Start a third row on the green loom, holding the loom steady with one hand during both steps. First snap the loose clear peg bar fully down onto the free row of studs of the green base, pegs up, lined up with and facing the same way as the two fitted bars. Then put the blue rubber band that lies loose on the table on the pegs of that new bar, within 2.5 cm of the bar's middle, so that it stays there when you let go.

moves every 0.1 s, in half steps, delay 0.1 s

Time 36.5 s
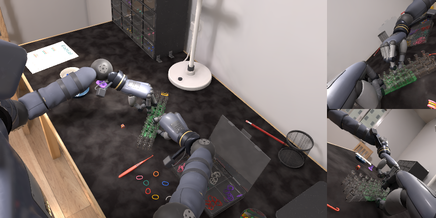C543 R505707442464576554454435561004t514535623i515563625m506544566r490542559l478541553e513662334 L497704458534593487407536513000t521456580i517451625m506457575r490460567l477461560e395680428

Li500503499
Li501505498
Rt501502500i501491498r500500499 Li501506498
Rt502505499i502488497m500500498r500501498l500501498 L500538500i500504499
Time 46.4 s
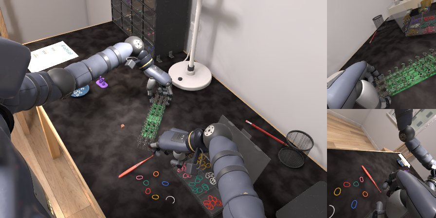C543 R511696400489599513412485544019t517522607i517570608m506544574r490540566l479539559e542640310 L507707478502597475403508524029t515484624i515424626m506457574r490460566l479461560e430660442

R506518461490488489500t500506498i501493497m500500497r500500497l500501498 Lt501482497i502518496m500500497r500500497l501500497
R502526468490488489500t500499499i500499499m499500500r499500500l500501500 Lt501482497m500500497r500500497l501500497
R501530476492490489500t500500501i499503501m500500501r500500501 Lt500499500i500498500m500500502r500500502l500500502
R500522487495494493500t500499501l500500501 Lm500500504r500500502l500500502
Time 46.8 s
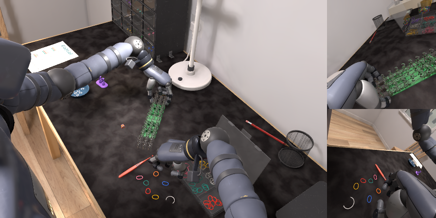C543 R512701392497600506407495537015t517525605i518566607m506543573r490540565l479539559e544638307 L507707478502597475403508524026t515482624i515426625m506456570r490460562l479461556e430660442

R500508496
Li500500501r500500502l500500501
Li500501501l500500501
Lt500498500
Li500502500
hold
Li500503499
Lt500498500
hold
Lt500497500i500503500
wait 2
R499508502500498500500 L507498503500496500500i500504500
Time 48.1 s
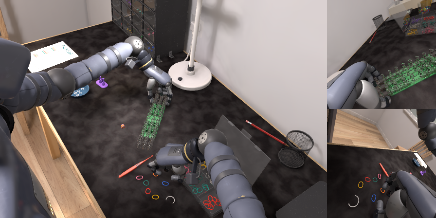C543 R512703391499600504407498536017t517525606i517569608m506544574r490540566l478539559e543638308 L507707478502597475403508524028t515483625i515423626m506457575r490460566l479461559e430660442

R499518502500494500500 L514498507500492500500
R499522502500494500500 L521498512500484500500
R499522502500494500500 L523498516500476500500t500496500i500504499
R499522502500494500500 L522498515500468500500
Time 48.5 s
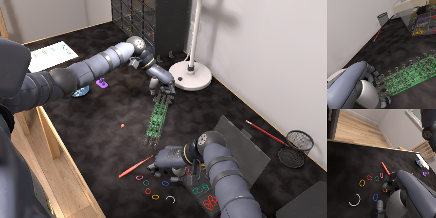C543 R512707392499600504405498533017t517525606i517569608m506544574r490540566l478539559e542640309 L511707480504597475401507515028t515483625i515424626m506457575r490460566l479461559e432660442

R499520502500494500500 L516498512500466500500
R499518502500494500500e494504508 L512498508500464500500
R500516500500494500500e495502506 L509500504501462498500t501495499
R501514498 L508500497501460498500t502495499
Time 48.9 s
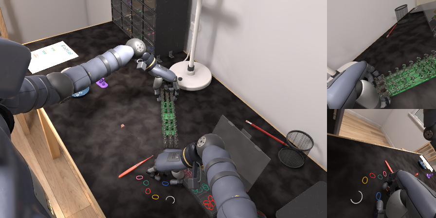C543 R511711392499600504404498528017t517525606i517569608m506544574r490540566l478539559e541643311 L514707482509597477401507490027t514483625i515424625m506457575r490460566l479461559e429663441

R498510499 L508500493500460500500
R498506499 L511500487500460500500
R500504500 L513500482500462500500
L520500476500468500500
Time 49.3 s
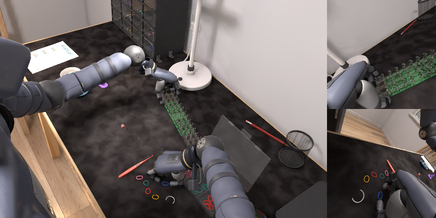C543 R511713392499600504404498527016t517525606i517569608m506544574r490540566l478539559e540643312 L517707480516597481408508461027t515482624i515424625m506457575r490460566l479461559e421669438

L531500473500474500500i500505499
Rt500499500 L538500472500484500500
L539500474
L534500481t501495499
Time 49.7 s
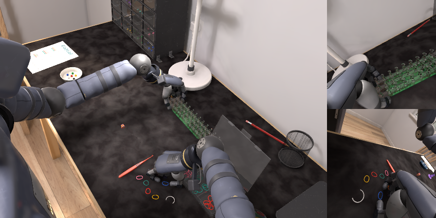C543 R511713392499600504404498527017t517525606i517569607m506544574r490540566l478539559e540644312 L523707475519597484415508447027t515483624i515424625m506457575r490460566l479461559e422673435

L525502485500502500500i500505500
Rt500500501 L514500494500504500500
Li501505500
Lt501495500
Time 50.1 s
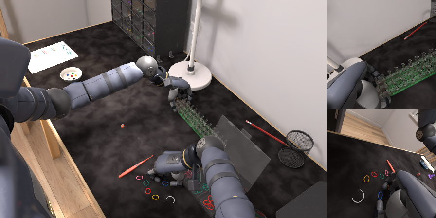C543 R511713392499600504404498527017t517525606i517569607m506544574r490540566l478539559e540644312 L528707472519597483415508449027t515482624i514424625m506457575r490460566l479461559e427673433

hold
Lt500494500
Ri500500501
R500506500t501504501i501496501
Rt501505500i501495500
R501506498i500495500 Li500506499
Ri500497500
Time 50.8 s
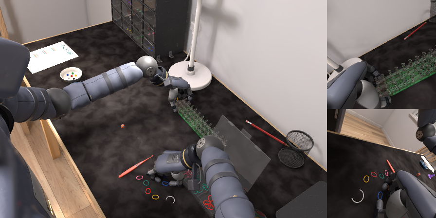C543 R511713392499600504404498527013t517527606i518566608m506544574r490540566l478539559e540644312 L528707472519597483414508449027t516482625i515424626m506457575r490460566l479461559e427672434

hold
Ri500500501
Ri500498500m500500499r500500499
Rt500502499i501496499m500500497r500500497l501500497
Lt499494499
Rt500503499m500500497r500500497
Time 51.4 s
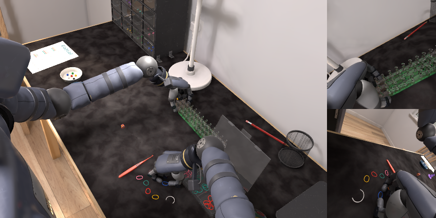C543 R511713392499600504404498527007t518531605i518561607m507544572r490540564l479539558e540644312 L528707472518597483414507449027t516482625i515424625m506457575r490460566l479461559e427672434

Rt500500501i500499501m500500497r500500497l500500498 Li501506499
Rt500499501m500500497
Rm500500499r500501499
Rm500500501r500501501l500500501
